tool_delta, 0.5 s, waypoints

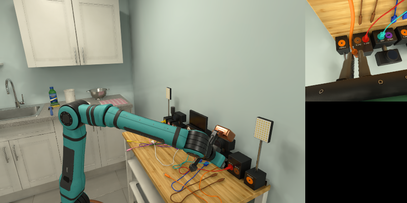R 288 475 644, 61 68 40, -54 -1 84, 10. Camera 1482, -1 27 96, 100 3 0

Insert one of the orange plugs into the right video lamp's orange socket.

R500440625512499509490
